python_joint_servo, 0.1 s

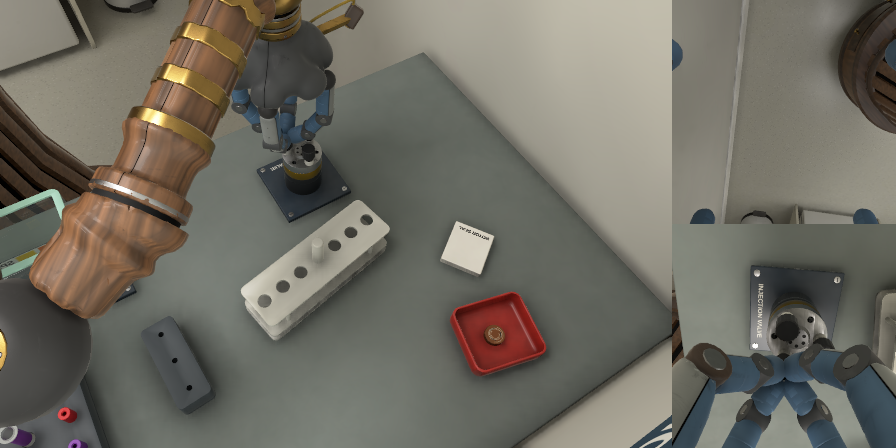R joints 40 76 -77 116 82 -107 169, 602 -125 122, 0 0 -100, -11 -99 0, 4, tips 0 -12 175, 12 -1 176, 0 12 176, -12 0 176. L joints -103 -66 104 136 82 -115 144, 468 356 108, 1 -1 -100, 0 -100 1, 195, tips 0 110 179, 110 0 179, 0 -110 179, -110 0 179. Torso joints 259. Base. Camera 688 -595 688, -1 50 -86, 100 6 2
right.servo_j([0.700, 1.330, -1.347, 2.016, 1.439, -1.870, 2.951])
right.gripper.move(0.004)
right.move_thumb(0.000, -0.012, 0.175)
right.move_index(0.012, -0.001, 0.176)
right.move_middle(0.000, 0.012, 0.176)
right.move_ring(-0.012, 0.000, 0.176)
left.servo_j([-1.790, -1.157, 1.811, 2.376, 1.432, -2.015, 2.512])
left.gripper.move(0.195)
left.move_thumb(0.000, 0.110, 0.179)
left.move_index(0.110, 0.000, 0.179)
left.move_middle(0.000, -0.110, 0.179)
left.move_ring(-0.110, 0.000, 0.179)
torso.move(0.259)
base.move(0.000, 0.000, 0.000)

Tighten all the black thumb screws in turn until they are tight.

right.servo_j([0.705, 1.382, -1.371, 2.014, 1.479, -1.829, 2.720])
right.gripper.move(0.013)
right.move_thumb(0.000, -0.019, 0.178)
right.move_index(0.018, 0.000, 0.178)
right.move_middle(0.000, 0.018, 0.178)
right.move_ring(-0.018, 0.000, 0.178)
left.servo_j([-1.788, -1.156, 1.810, 2.378, 1.431, -2.015, 2.512])
